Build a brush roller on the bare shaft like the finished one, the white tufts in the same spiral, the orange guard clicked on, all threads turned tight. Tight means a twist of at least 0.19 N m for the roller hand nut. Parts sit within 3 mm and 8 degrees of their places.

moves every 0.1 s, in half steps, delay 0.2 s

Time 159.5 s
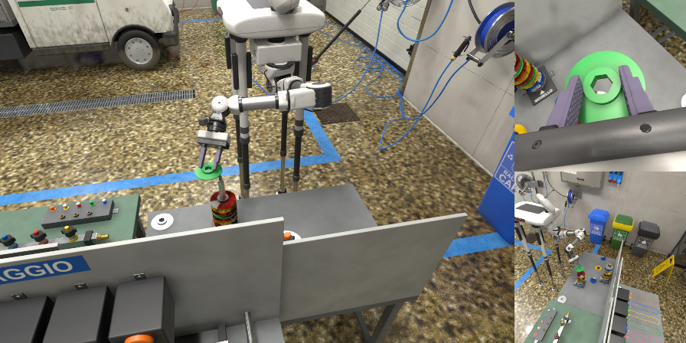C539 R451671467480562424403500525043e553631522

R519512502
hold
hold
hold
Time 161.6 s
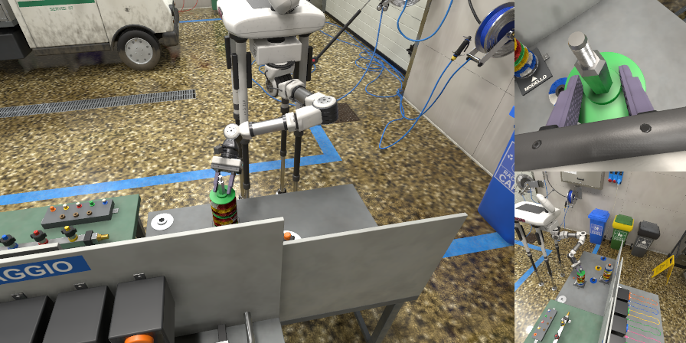C539 R461701466481562423403500524043e561647522

hold
R500496500
hold
hold
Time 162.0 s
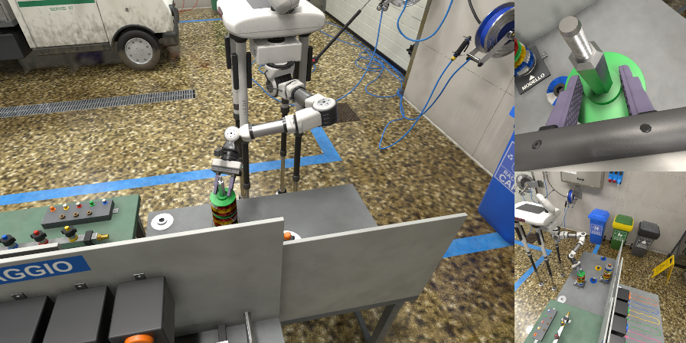C539 R461703466481562423403500524049e560648522

hold
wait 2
R510490515500496500500
R521480532500492500500
R544476543500484500500
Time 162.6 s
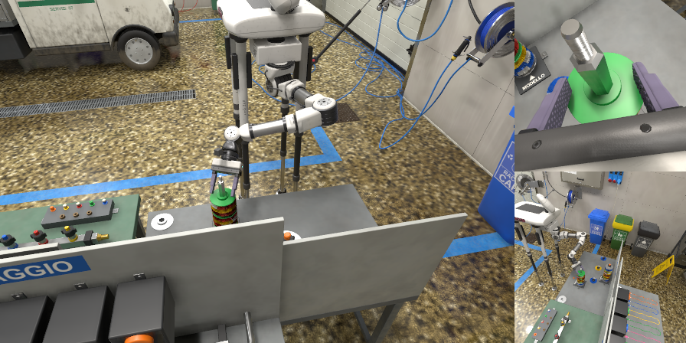C539 R461702466481562423403500524072e561648522

R567482545500478500500
R589498536500472500500
R606514523500470500500
R610528510502468499500
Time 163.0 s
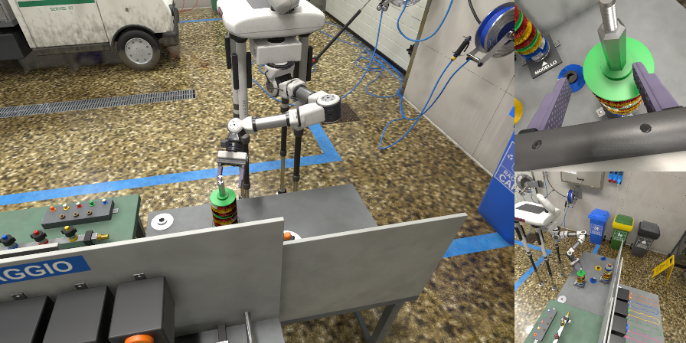C539 R468698473488561422401500515072e566645525

R608536497502468499500e546510533
R603546486500470500500
R601550478500470500500
R597554471500470500500
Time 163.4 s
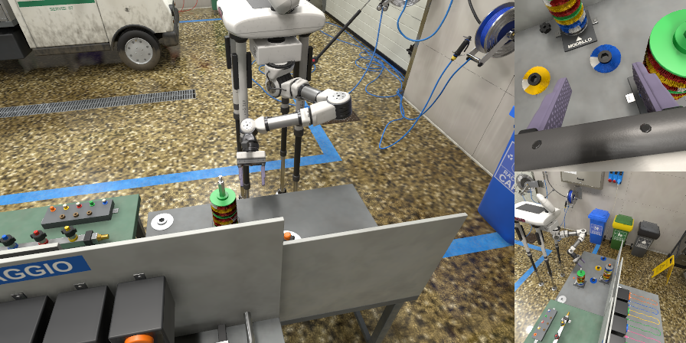C539 R493703477507562422400500490072e577647532

R591556468499472498500
R588558465499472498500
R585560460500472500500
R583562456502472499500
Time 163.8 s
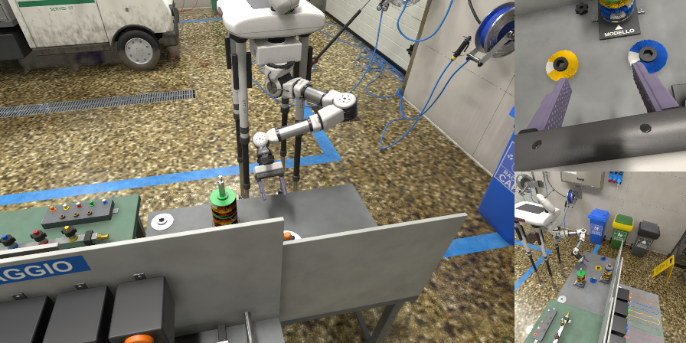C539 R514715471524561425405500469072e584653538

R580562453500474500500
R574562452500474500500
R572564451500472500500
R563560453500474500500
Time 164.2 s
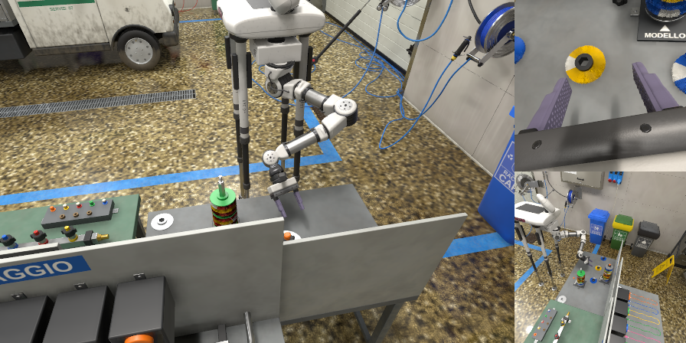C539 R530726463538562431412500452072e586661540

R555554459500476500500e479532486
R540542469500482500500e479524486
R523530479500488500500
R511514490500494500500
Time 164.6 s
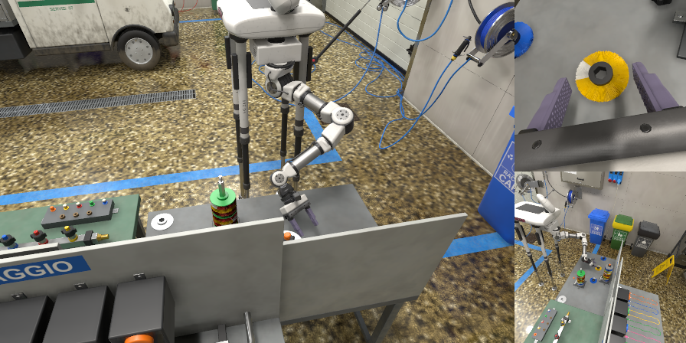C539 R546741452552562441425500434072e583669538

R501504497500498500500
hold
hold
R500500500
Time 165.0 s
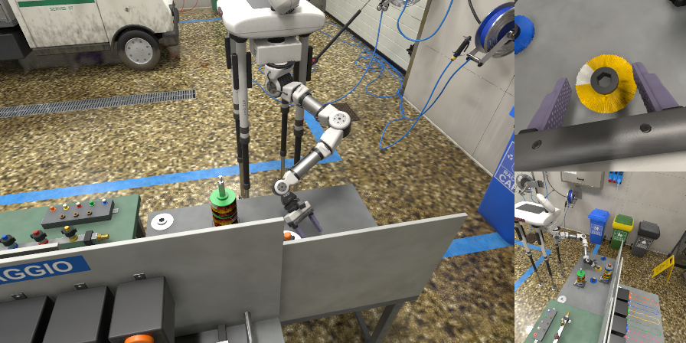C539 R550745449555562444429500430072e580672536

hold
R508512494500500500488
R518530482
R522546478
R520552481
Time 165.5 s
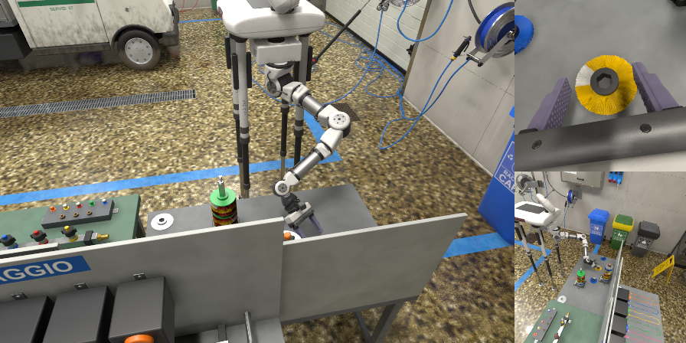C539 R551747448555562444429500430072e580672536

R513546489
R504530496
R500516500
R500506500
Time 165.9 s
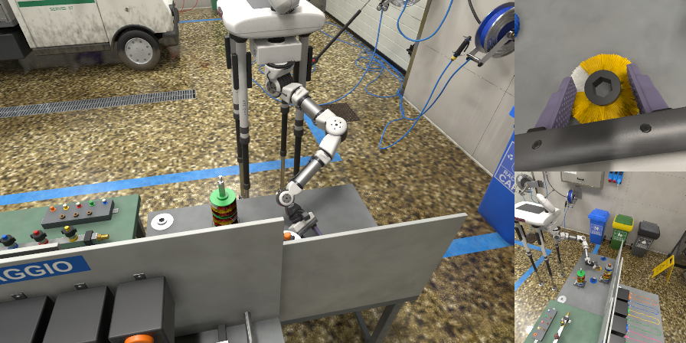C539 R554757445555562444429500430060e578678536

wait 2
R500500500500500500460
R500500500500500500460
R500500500500500500460
hold
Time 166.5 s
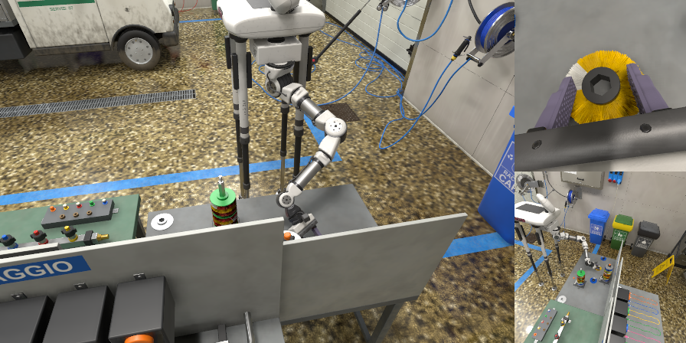C539 R554758445555562444429500430060e577679536

R500500500500500500460
R500500500500500500460
R500500500500500500490
R500500500500500500490
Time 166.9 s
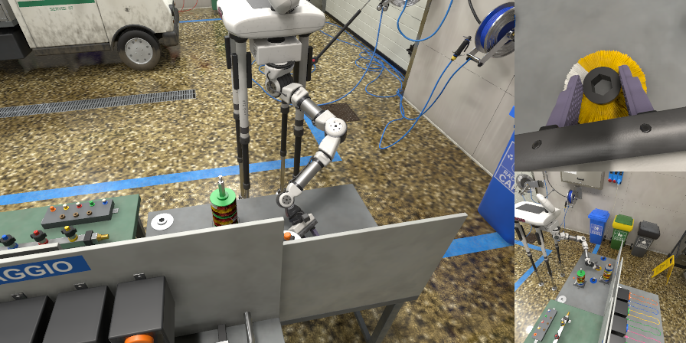C539 R554758445555562444429500430042e577679536

R500500500500500500490
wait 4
R498478501500506500500
R494456501500514500500
R484432504498522501500e535446516
R472418507498528501500e536434518
R462406510500532500500
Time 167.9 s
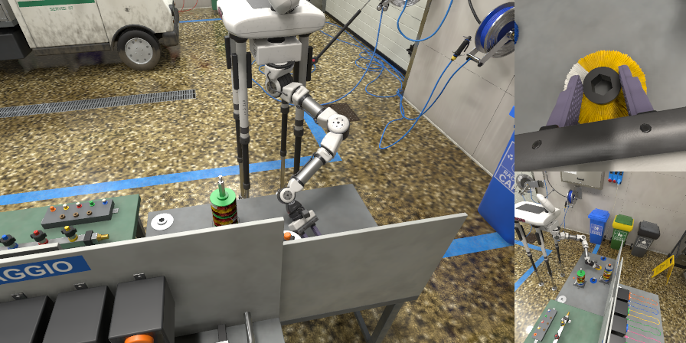C539 R554753445552562441425500434042e580676537

R452402511500536500500
R444404513500538500500
R440406514500538500500
R435408517500538500500
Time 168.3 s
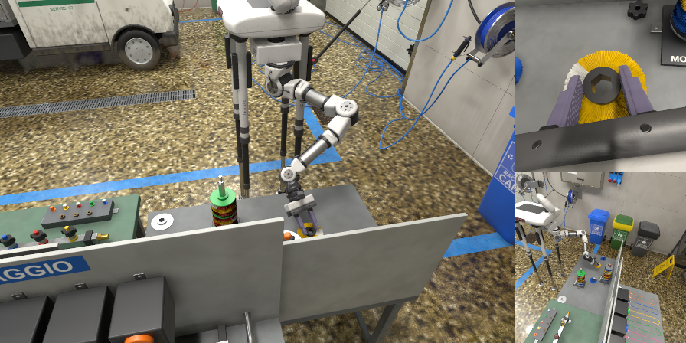C539 R544732447535561429410500456042e587661541

R430410517500538500500
R428414518500538500500
R427416519500538500500e500428518
R425418520501538502500
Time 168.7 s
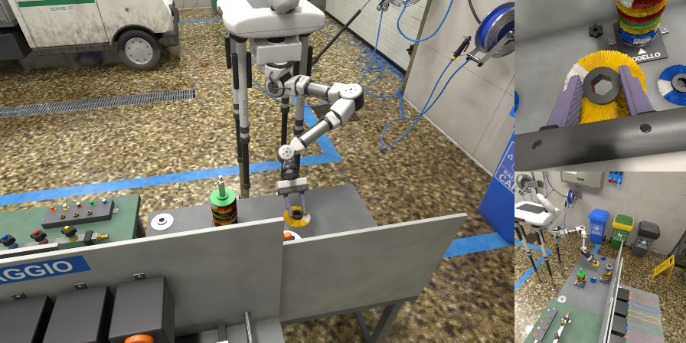C539 R530712451513561422401500483042e591646546

R420420520501538502500
R416424520500538500500e497460513
R414426521500538500500e496478506
R412430522500538500500e498492501
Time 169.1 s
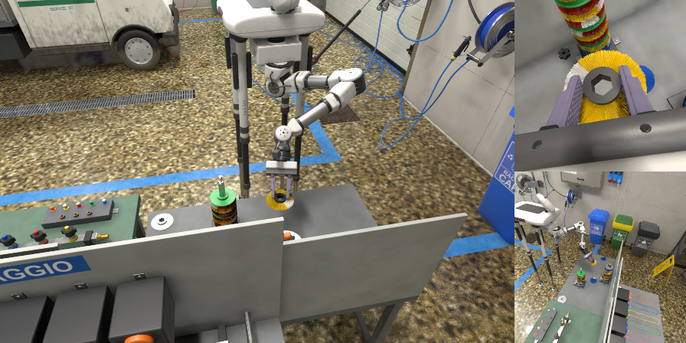C539 R515696455494562422400500508042e590632549

R412434522498540501500e493494495
R411442522498538501500e491504487
R407446524500538500500e487510478
R404456523501538502500
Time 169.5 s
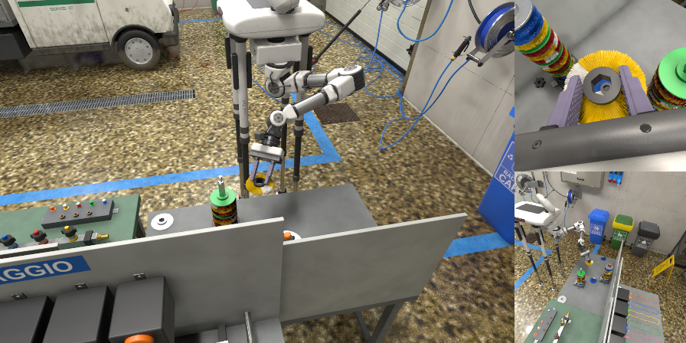C539 R494679460469561427408500539042e589628550

R404466523501538502500
R409480523500536500500
R417494522500532500500
R438508515500522500500
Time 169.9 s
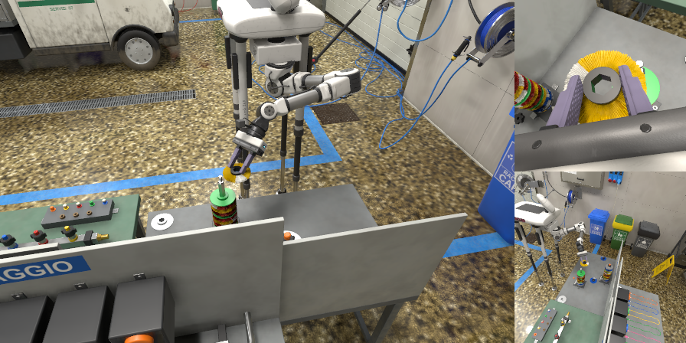C539 R473671465450562439423500563042e584628544

R461516511500514500500
R482512504
hold
R500500500
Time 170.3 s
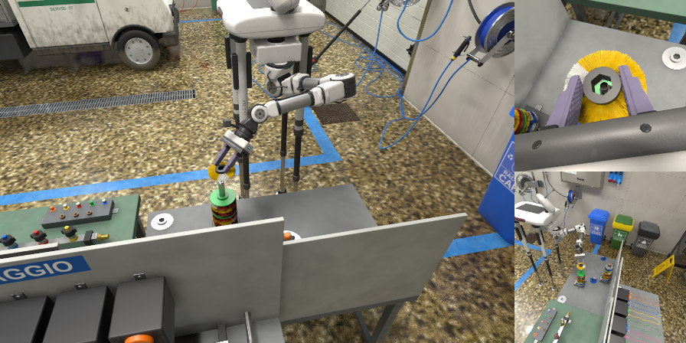C539 R461673468442562447433500574042e578630538

hold
R499502498
R496504493500502500500
R492510488498504501500e495504494
R494522492
R498532496
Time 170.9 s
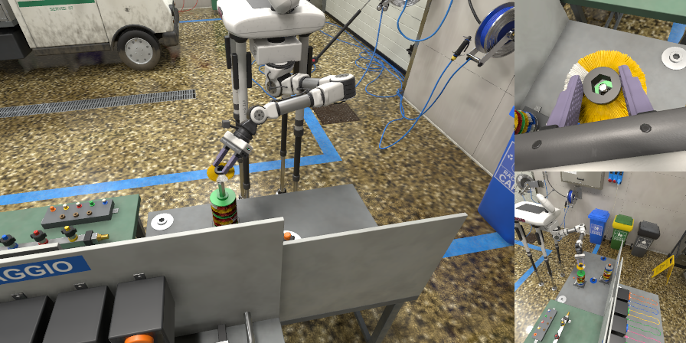C539 R461673468442562448433500575042e578631537

R500536500
R500534500
R501530502
R501526502
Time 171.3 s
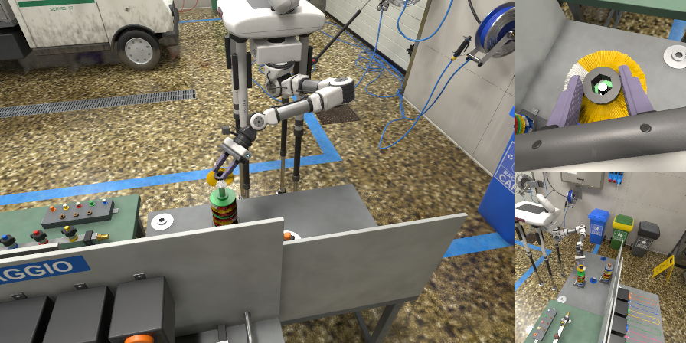C539 R460679467441561448434500575042e577634535

R500538500
R500556500
R500562500
R500556500
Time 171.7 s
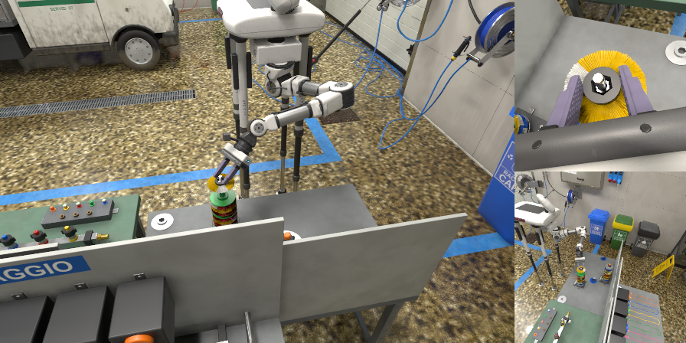C539 R460686467441561448434500575042e577639534

R500540500
R500522500500500500530
hold
R500498500
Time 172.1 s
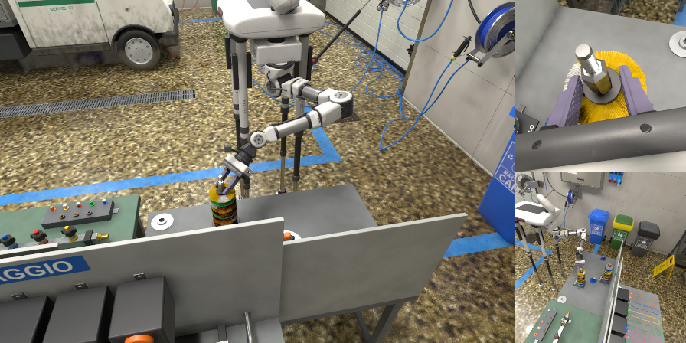C539 R460697467441561448434500575042e578648533

hold
hold
hold
hold
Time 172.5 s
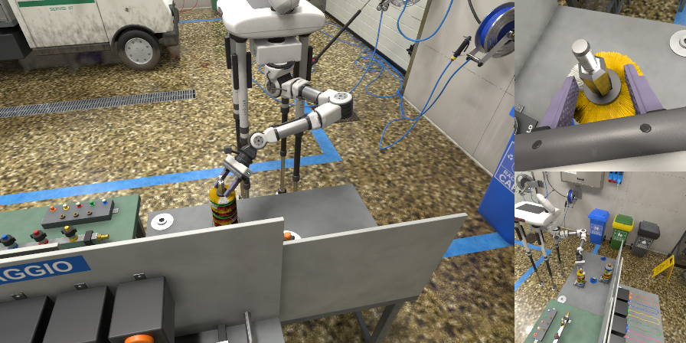C539 R460699467441561448434500575053e578648532

hold
hold
R518492509500496500500
R537484520502490499500
R562482521500484500500
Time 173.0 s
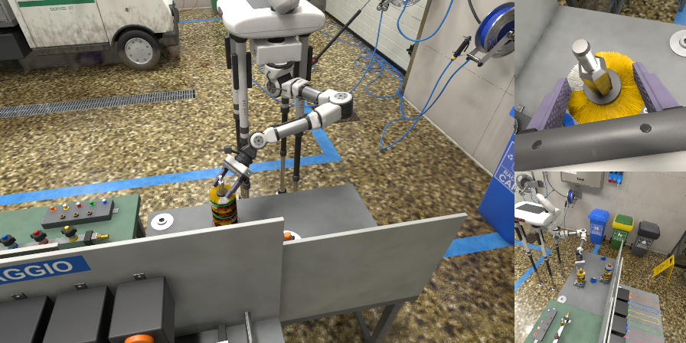C539 R460699467441561448434500575072e578648532

R581486518500480500500
R598496512500476500500
R607506504500474500500
R611514498500476500500
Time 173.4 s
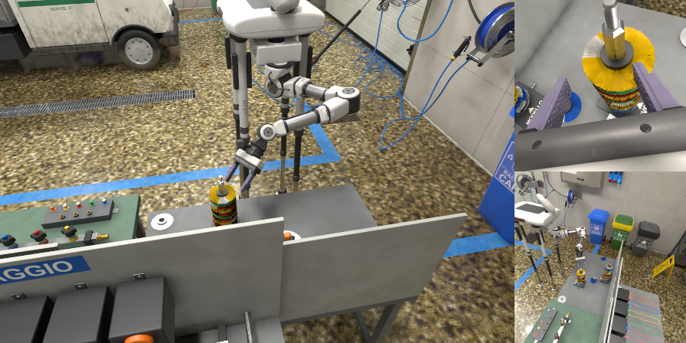C539 R473695471447562442426500568072e586647541

R610520496500476500500
R608526493500476500500
R607528491500478500500
R606530489500478500500
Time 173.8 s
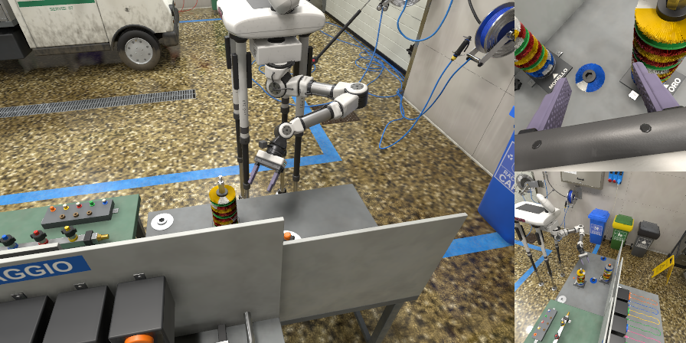C539 R499699471460561432414500551072e598649556

R606532489502478499500
R606534487500480500500
R606536487500480500500
R606536487500478500500
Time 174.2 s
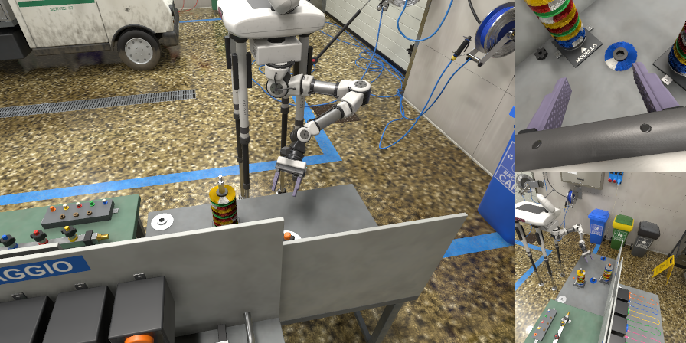C539 R522705468471562427407500537072e605653570

R606538487500480500500e512528546
R606538487500480500500e511528544
R604540488500480500500e507524537
R603542486500480500500e504528531
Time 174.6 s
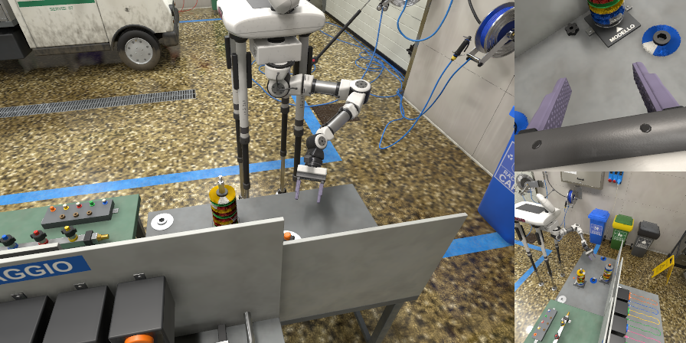C539 R545713466482561423403500522072e609658581

R603542486500480500500
R601544487502480499500
R603544486501480497500
R600544486499480498500
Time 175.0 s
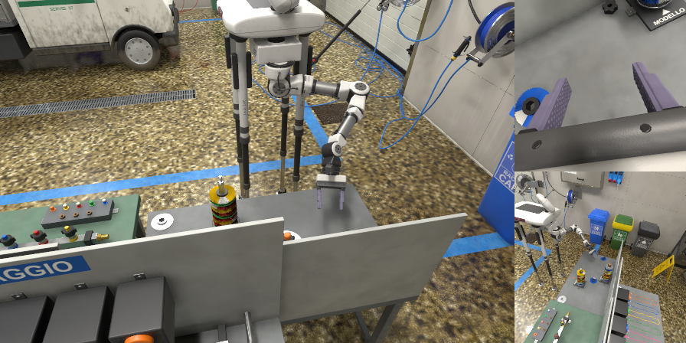C539 R568722463494561421400499508072e610664588

R600546486500480500500e496536506
R600548486500478500500
R597550485500478500500
R588548483500480500500
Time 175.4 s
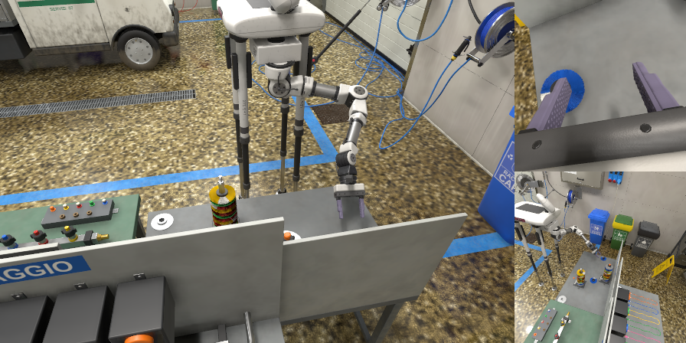C539 R587731460504562421400500495072e610669590

R577544484500482500500
R553538485500484500500
R532528488499488498500
R514514493
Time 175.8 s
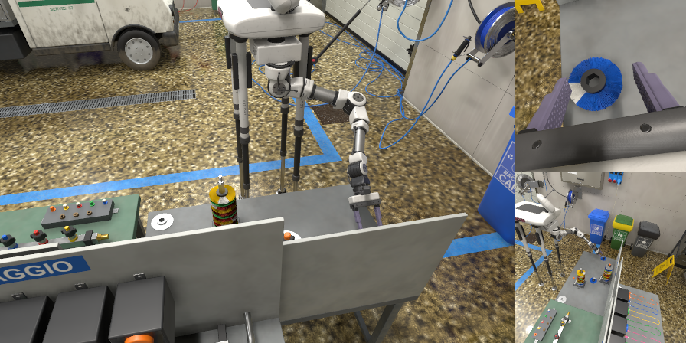C539 R608742456517562423402500479072e608676588

R504504498500498500500
hold
hold
R507520483500500500488
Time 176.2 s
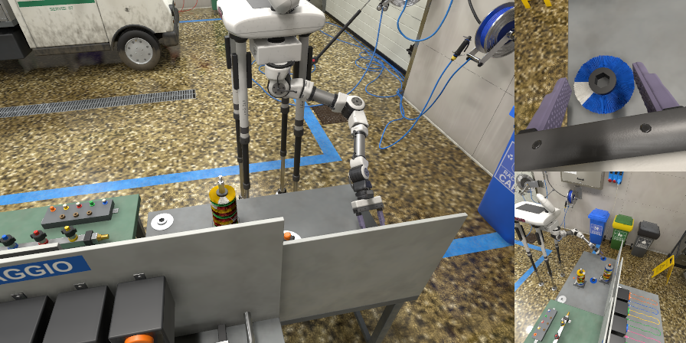C539 R610745455520562424403500475072e607680586

R513540469
R510552470
R506550481
R504538491
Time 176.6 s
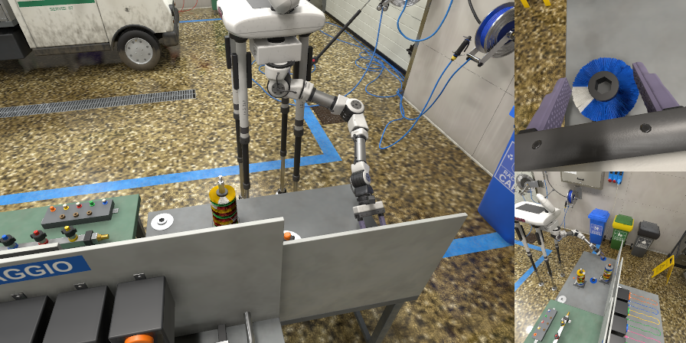C539 R612749452520562424403500475072e605682582

R503524496
R502510499
hold
hold
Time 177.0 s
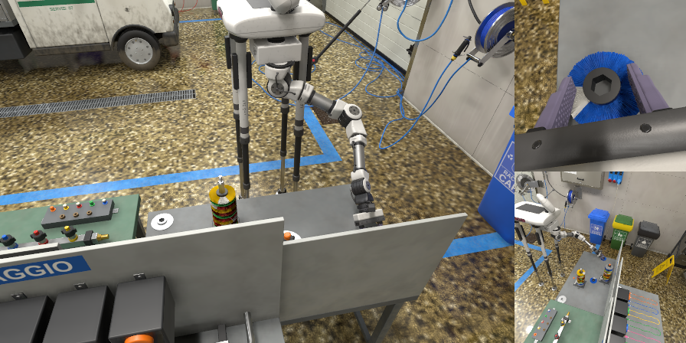C539 R613758449520562424403500475060e603686578

R500500500500500500460
R500500500500500500460
R500500500500500500460
R500500500500500500460
R500500500500500500460
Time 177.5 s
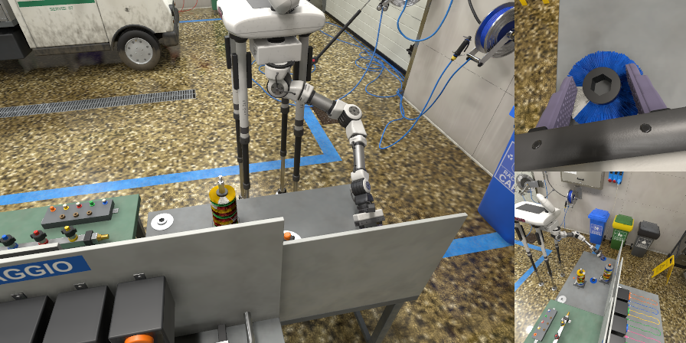C539 R613758449520562424403500475050e603687578

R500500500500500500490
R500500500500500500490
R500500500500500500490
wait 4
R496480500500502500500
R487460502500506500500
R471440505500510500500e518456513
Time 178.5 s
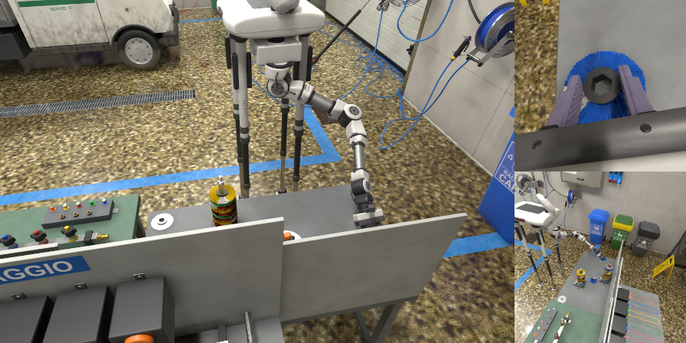C539 R613758449519562424403500475042e603687578

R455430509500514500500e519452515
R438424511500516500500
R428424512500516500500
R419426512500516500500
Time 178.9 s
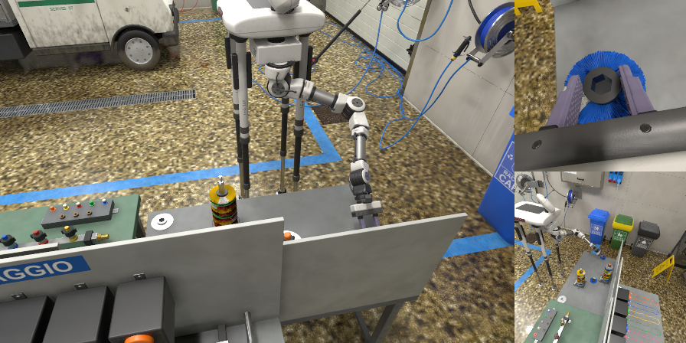C539 R606744451514561422401500483043e606678581

R417430513500514500500
R414434512500514500490
R414436512500516500490
R411436511500516500490e501462493
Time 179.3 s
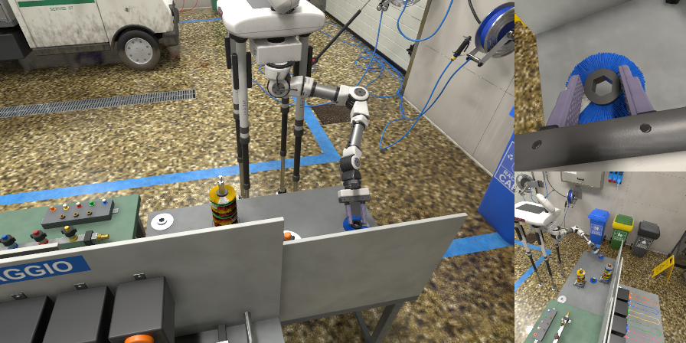C539 R590730453506561421400500493042e609667583

R411438511500514500500
R409440510501514502500
R410440512501514502500
R410442512500514500500
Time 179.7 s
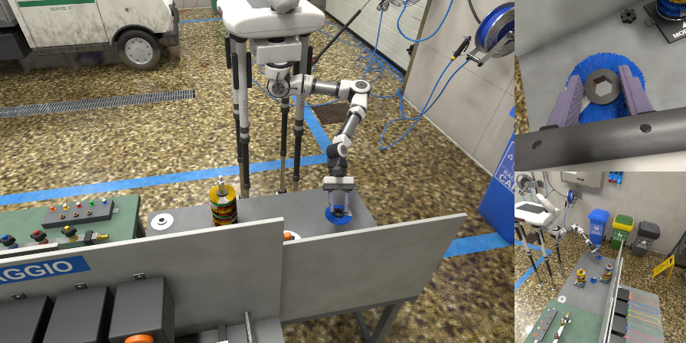C539 R569715456497561421400500505042e609659582

R409444510500516500500
R408444508500516500500
R407444511500514500500
R407446511500514500500
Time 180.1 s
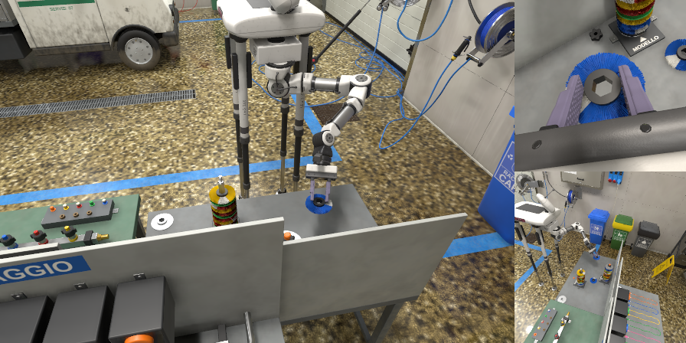C539 R549703458488562422401500516042e608650578

R404446510500514500500
R404448510500514500500e479474459
R405450512500514500500e477476458
R404452510500514500500e473472455
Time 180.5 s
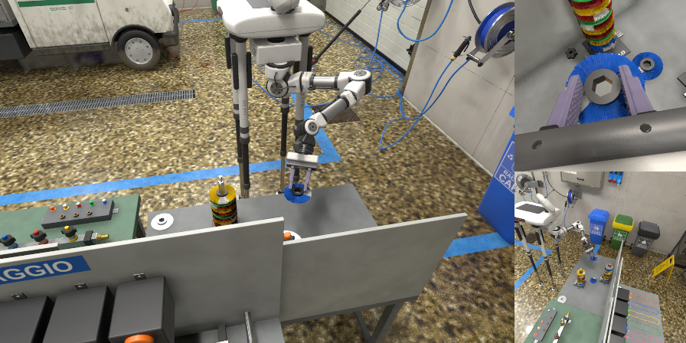C539 R528691460480562424403500526042e604642570

R403454511500514500500e466470450
R401456512500514500500e464468451
R399460513498514501500
R398464511498514501500
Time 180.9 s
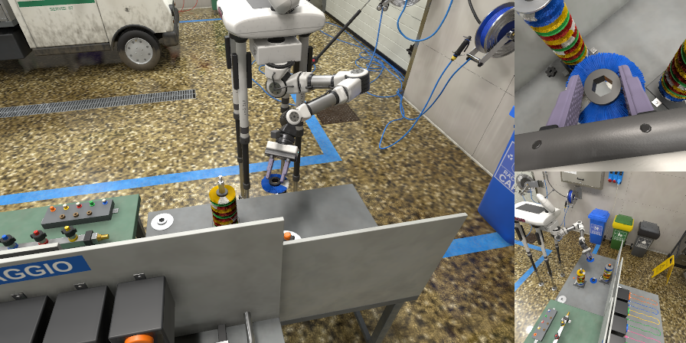C539 R507680463472562427407500535042e598636560

R396468512501514502500
R396476512500514500500
R396482512500514500500
R401492512500512500500
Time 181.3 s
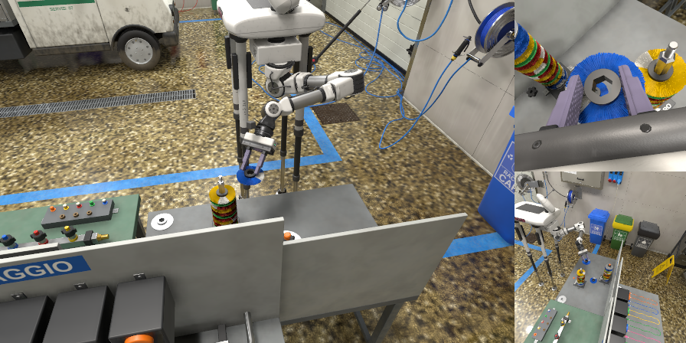C539 R488674465465562429410500544042e589631548

R414502512500510500500e443492453
R437508507
R456506506498504501500
R479504504
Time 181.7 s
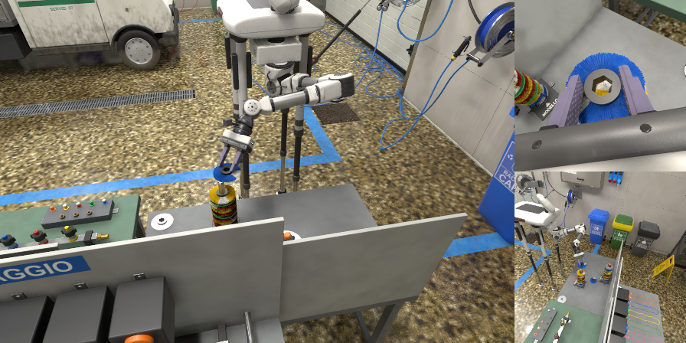C539 R467672467460562433414500552042e576629537

R494502501
hold
hold
R500502491
R499506485502498499500
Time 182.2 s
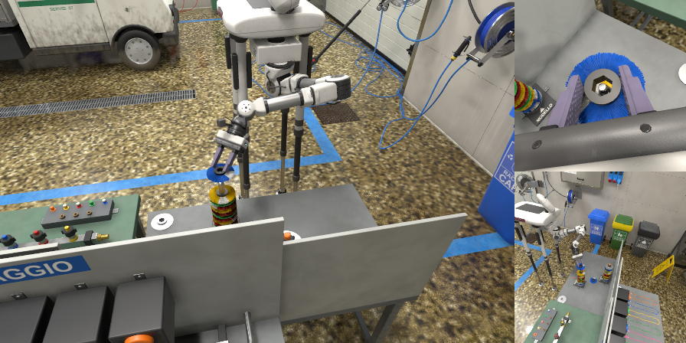C539 R461673468458561433415500553042e572629533

R497516490
R499524498
R500530500
R500532500
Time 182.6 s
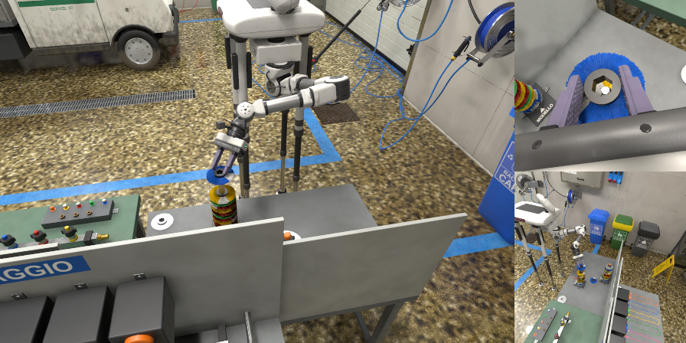C539 R461675466459562433415500552042e571630532

R498528501
R501526502
R501532502
R500538500
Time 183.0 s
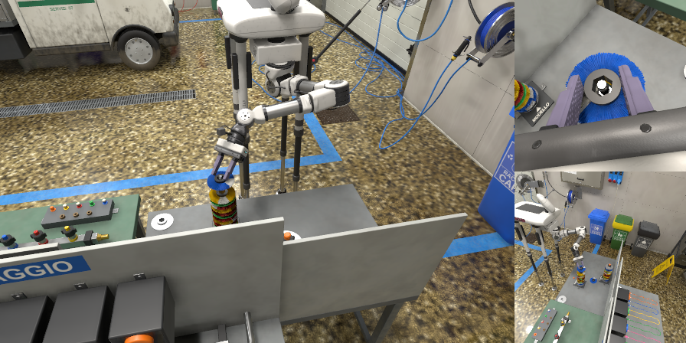C539 R461680466459562433415500552042e571634531

R500542500
R500540500
R500528500
R500516500500500500530
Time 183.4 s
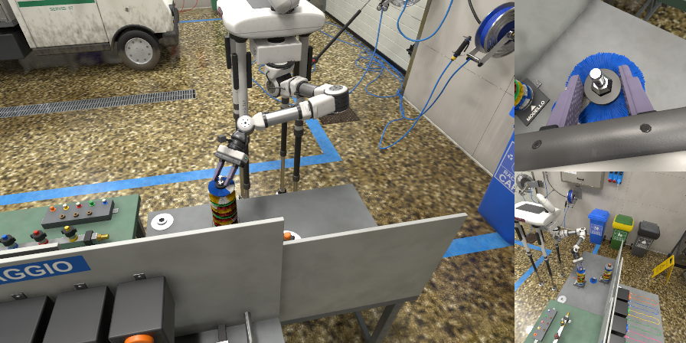C539 R461688466459562433415500552042e572640529

R500504500
R500498500
R500496500
hold
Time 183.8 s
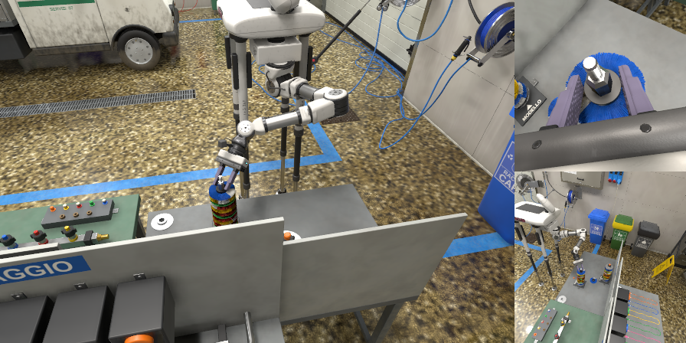C539 R461693466459562433415500552042e572643529

hold
hold
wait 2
R512496514
R525492532
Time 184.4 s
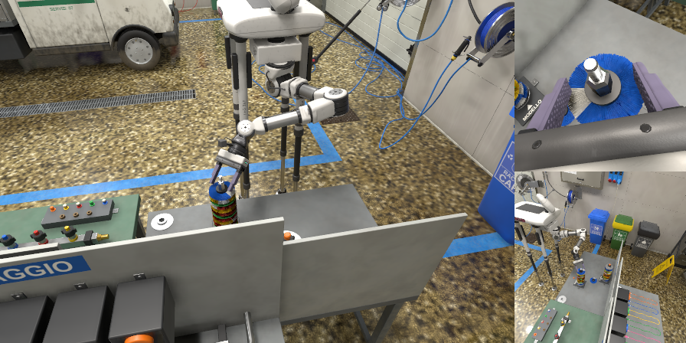C539 R461693466459562433415500552072e572642529

R542490548500498500500
R555496555500496500500
R569516548500496500500
R579538532501496502500
